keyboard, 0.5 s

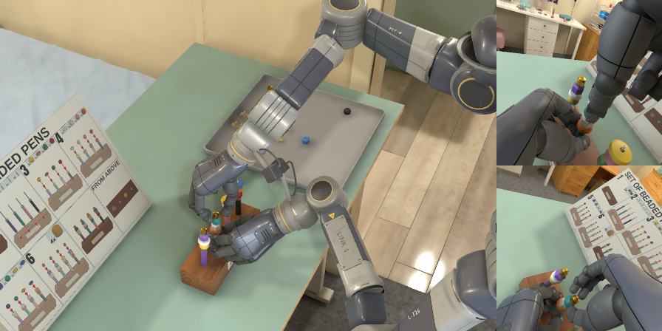R -62 956 852, 1 100 1, -97 1 -24, 17, tips 15 31 125, 24 63 126, 6 62 125, -10 41 65, -22 39 59. L -63 1026 854, -69 58 44, 54 0 84, 4, tips 15 -39 124, 21 -57 125, 4 -60 125, -12 -53 122, -27 -55 109. Base. Camera 1111, 0 70 72, 100 0 0

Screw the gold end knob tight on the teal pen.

R> r1 w1 q41 x1 L> x4
